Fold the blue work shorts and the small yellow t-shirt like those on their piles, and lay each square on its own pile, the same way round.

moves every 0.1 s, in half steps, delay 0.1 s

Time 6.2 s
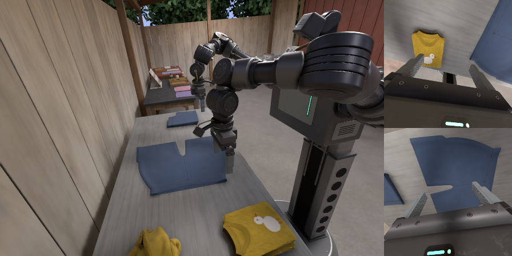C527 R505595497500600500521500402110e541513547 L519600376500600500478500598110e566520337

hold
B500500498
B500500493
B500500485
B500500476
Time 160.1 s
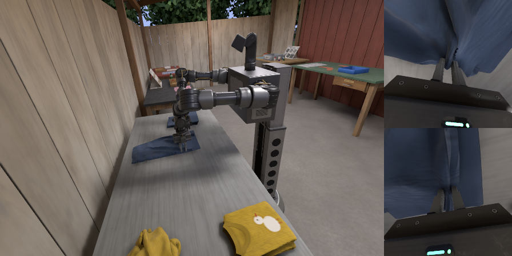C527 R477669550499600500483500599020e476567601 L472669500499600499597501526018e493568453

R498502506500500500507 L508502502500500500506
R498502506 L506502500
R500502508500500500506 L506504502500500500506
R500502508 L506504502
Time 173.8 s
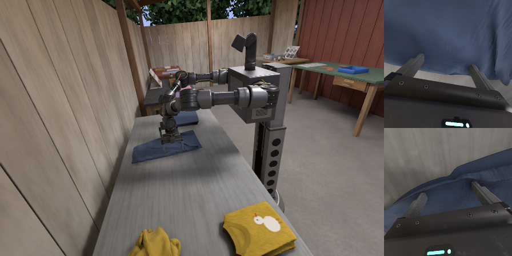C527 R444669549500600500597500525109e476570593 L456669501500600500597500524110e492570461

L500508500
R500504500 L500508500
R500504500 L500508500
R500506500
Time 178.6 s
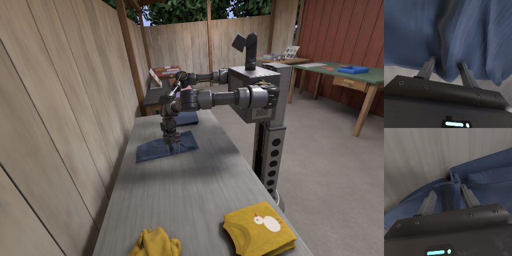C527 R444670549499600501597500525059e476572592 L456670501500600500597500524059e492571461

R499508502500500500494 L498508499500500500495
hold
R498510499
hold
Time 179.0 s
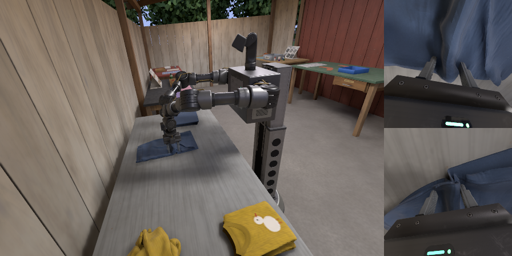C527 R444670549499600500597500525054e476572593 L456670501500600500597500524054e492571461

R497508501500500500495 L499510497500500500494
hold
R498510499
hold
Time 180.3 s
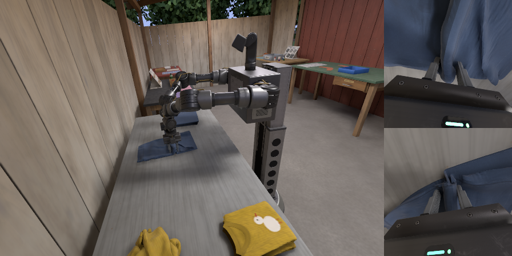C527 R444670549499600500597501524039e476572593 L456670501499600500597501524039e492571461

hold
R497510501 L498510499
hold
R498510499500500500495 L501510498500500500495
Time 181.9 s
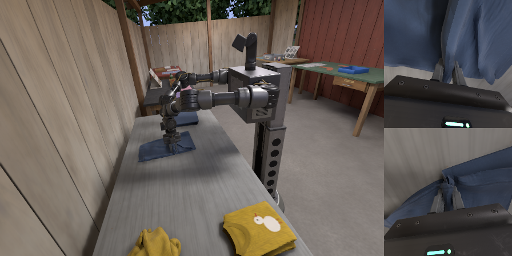C527 R444670549499600500597500524019e476572593 L456670501499600500597501524020e492571461

hold
R497510501 L499510497498500499492
L499510497498500499492
R500510500500500500495 L501510498500500500497
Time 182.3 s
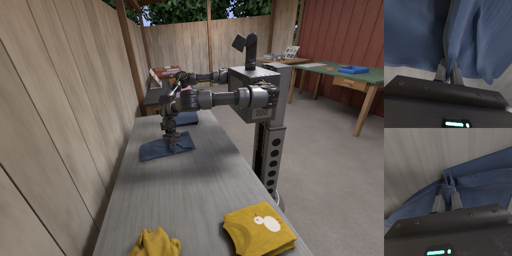C527 R444670549499600500597501524015e476572593 L456670501500600500597500524011e492571461

hold
hold
R497508501 L501510498499502497507
R497508501501500498494 L501510498499502497490
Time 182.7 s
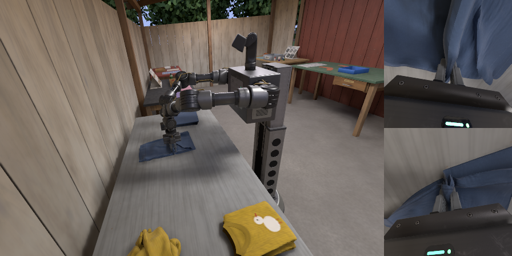C527 R444670549499600500597501524012e476572593 L456670501499600500597501524012e492571460

R497510501501500498494
hold
hold
hold
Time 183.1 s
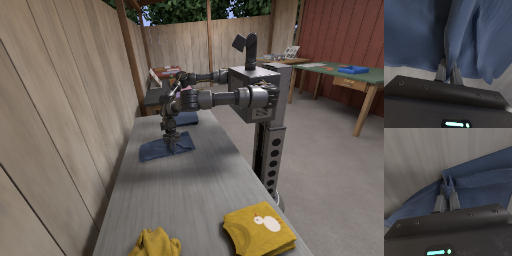C527 R444670549500600501597500524008e476572592 L456670501499600500597501524010e492571461

L501508498
hold
L501510498
hold
R498508499
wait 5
R497504501 L501506498
R497498501 L501500498
R498486499 L499488497
R500474500 L501476498
R500464500 L503466499
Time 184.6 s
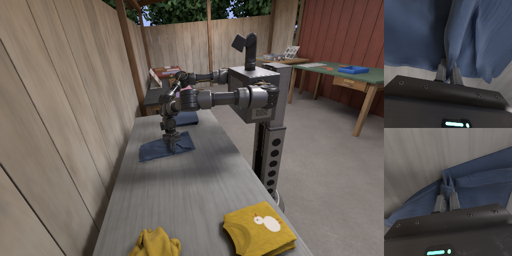C527 R444669549500600501597500524008e476571593 L456668501500600500597500524010e493570460

R501458503 L503460499
R499452502 L501454498
R499450502 L501450498
R500450500 L500450500
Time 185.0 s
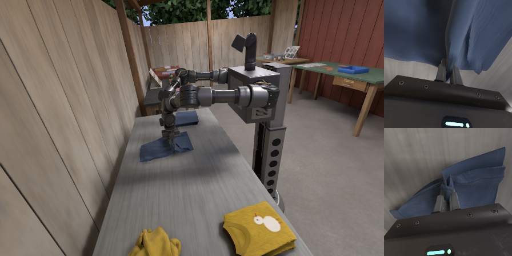C527 R444660549500600501597500525008e476565594 L456660500500600500597500524009e493564459

R502450501 L500452500
R502452501 L501454498
R500456500 L503456499
R499462502 L501460498
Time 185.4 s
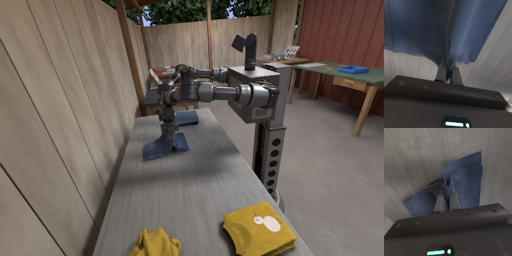C527 R444650549500600501597500524008e477558596 L456650500500600500597500524009e494558458

R499468502 L501468498e506472502
R499476502 L500478500
R500484500 L500486500
L500492500
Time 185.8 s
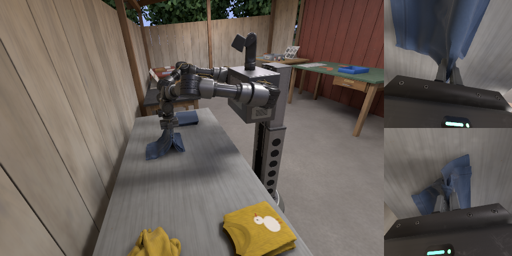C527 R444643549500600501597500524008e478554596 L456643500500600500597500524009e495552458

R500498500
hold
hold
hold
R502494501e502488501 L501494498
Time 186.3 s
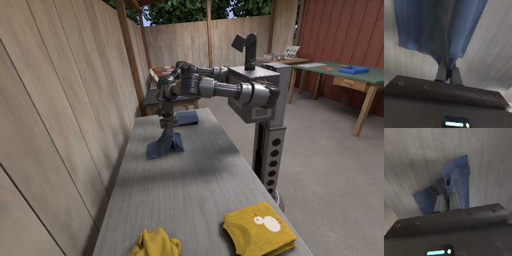C527 R444642549500600501597500524008e478554596 L456642500500600500597500524009e495552458

R502484501e502478501 L501484498e501484498
R500470500e500468500 L501472498e501472498
R500460500e500460500 L503460499e500462500
R502450501e501452503 L502450501e500454500
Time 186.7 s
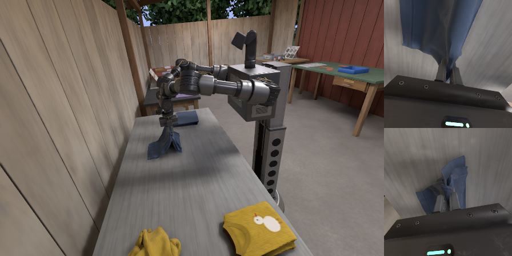C527 R443638549500600500597500524008e478550596 L456638500500600500597500524009e495548458

R501442503e501448503 L502442501e502448501
R499446502e501450503 L500448500e502450501
R500456500e500456500 L501456498e500456500
R502456501e500456500 L503456499e500456500
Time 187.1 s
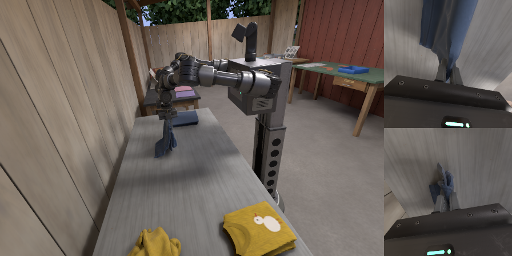C527 R444626549500600500597500524008e479539596 L456627500500600500597500524009e496538458

R500454500e501454503 L501454498e501454498
R502458501e499458502 L501458498e500458500
R502456501e499456502 L503456499e500456500
R500454500e499454502 L502456501e500454500
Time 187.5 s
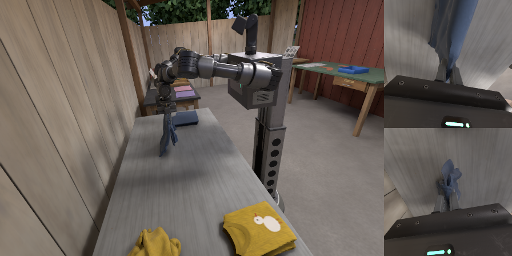C527 R444617549500600501597500524008e479530596 L456618500500600500597500524009e496529458

R499454502e499454502 L500454500e500454500
R502454501e499454502 L500452500e500454500
R500450500e501452503 L500450500e500452500
R500452500e500452500 L503454499e500454500
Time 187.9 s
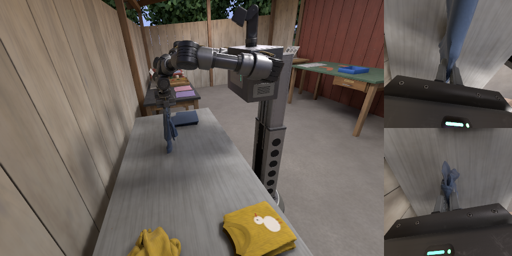C527 R444607549500600501597500524008e479520596 L456607500500600500597500524009e496519458

R502458501e500456500 L503458499e500456500
R502464501e499462502 L501464498e498462499
R500476500e499472502 L500476500e498472499
R499488502 L500488500
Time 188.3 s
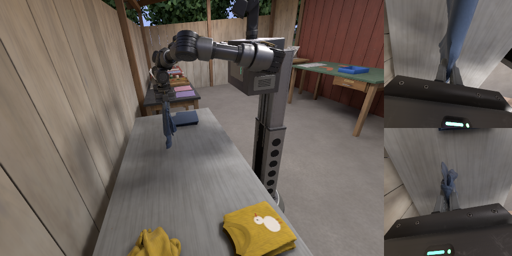C527 R444599549500600501597500524008e478511596 L456599500500600500597500524009e495510458

hold
R500498500
hold
hold
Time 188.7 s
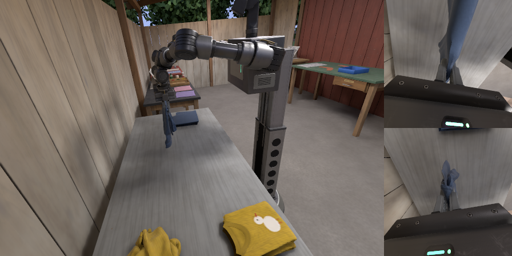C527 R444599549500600501597500524008e478509596 L456599500500600500597500524009e495508458

hold
hold
hold
hold
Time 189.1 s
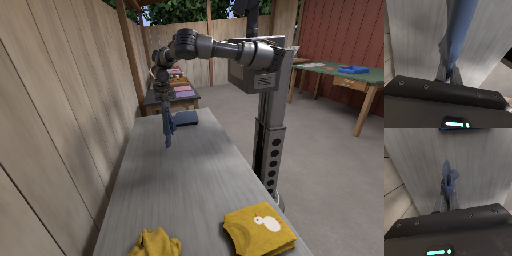C527 R444598549500600501597500524008e478509596 L456599500500600500597500524009e495508458

hold
hold
hold
hold
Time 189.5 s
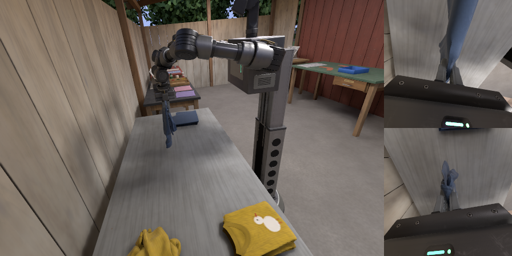C527 R444598549500600501597500524008e478509596 L456599500500600500597500524009e495508458

hold
hold
hold
B500500504
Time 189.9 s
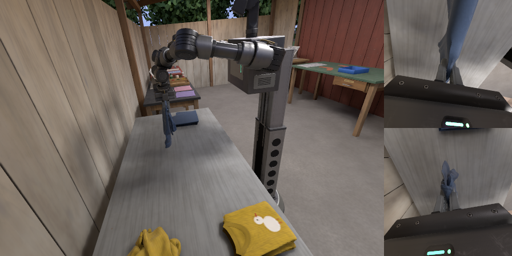C527 R444598549500600501597500524008e478509596 L456599500500600500597500524009e495508458

B499500511
B498500519
B498500527
L504498495 B497500536
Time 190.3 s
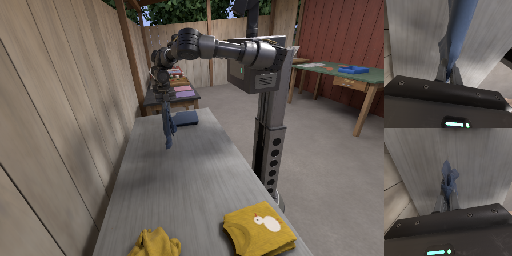C527 R443599544500600500596500528008e477509592 L457599495500600500596500527009e498508455

R501498496 L502498494500498500500 B496500544
B496500551
L503498497 B496500557
B495500563
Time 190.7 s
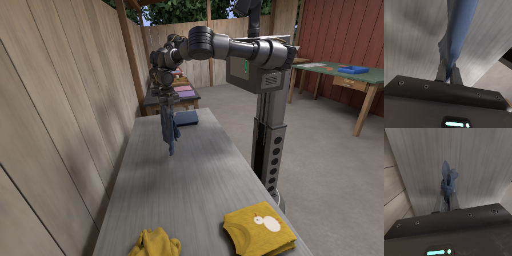C527 R445598523500600500591500541008e472509577 L465599477500600500591500541009e509508444

R501498498 B494500567
B494500572
B494500577
B493500580
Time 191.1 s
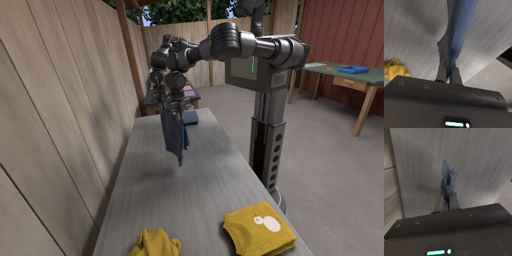C527 R452598492500600500581500559008e467509552 L482599451500600500581500559008e531508428

L503498499 B493500583
B493500584
B493499585
R502498501 B493499584
